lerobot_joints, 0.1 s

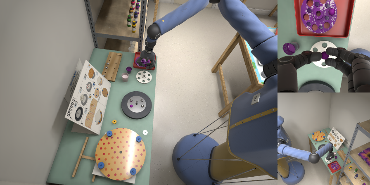R joints 108 39 -125 98 -64 7 -47, 810 -302 94, 5 -2 -100, -97 -24 -4, 8, tips 0 -16 158, 15 15 160, -15 14 160. Torso joints 705. Base. Camera 599 550 1114, 14 -50 -85, -93 -37 6
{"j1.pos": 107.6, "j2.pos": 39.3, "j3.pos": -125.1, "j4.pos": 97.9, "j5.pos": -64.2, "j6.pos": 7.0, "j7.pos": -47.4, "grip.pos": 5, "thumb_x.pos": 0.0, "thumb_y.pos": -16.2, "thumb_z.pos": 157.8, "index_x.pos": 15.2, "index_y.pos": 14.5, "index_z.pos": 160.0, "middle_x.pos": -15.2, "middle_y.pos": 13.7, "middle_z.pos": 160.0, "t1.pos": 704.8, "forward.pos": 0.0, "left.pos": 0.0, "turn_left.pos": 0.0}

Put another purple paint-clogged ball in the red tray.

{"j1.pos": 105.9, "j2.pos": 41.8, "j3.pos": -125.6, "j4.pos": 93.3, "j5.pos": -64.4, "j6.pos": 8.6, "j7.pos": -61.0, "grip.pos": 0, "thumb_x.pos": 0.0, "thumb_y.pos": -9.5, "thumb_z.pos": 154.6, "index_x.pos": 15.2, "index_y.pos": 6.5, "index_z.pos": 156.0, "middle_x.pos": -15.2, "middle_y.pos": 6.8, "middle_z.pos": 157.0, "t1.pos": 704.0, "forward.pos": 0.0, "left.pos": -0.1, "turn_left.pos": 0.0}
